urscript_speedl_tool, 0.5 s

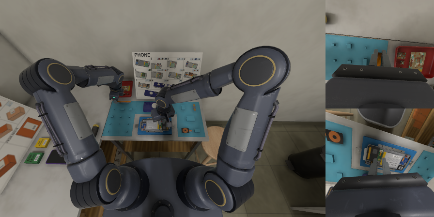R -7 616 322, -8 100 1, -93 -8 -35, 13. L -309 642 494, -29 96 0, 0 0 100, 11. Base. Head 0 56. Camera 1444, 0 83 56, 100 0 0

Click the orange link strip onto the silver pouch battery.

speedl(in_tool([0.049, -0.082, -0.008, -0.13, -0.08, -0.67]), a=5) # right
rq_move(225) # right
speedl(in_tool([-0.142, -0.142, -0.088, -0.01, 0.00, 0.01]), a=5) # left
rq_move(233) # left
set_base([0.000, 0.000, 0.000])
set_head([0.00, 0.00])
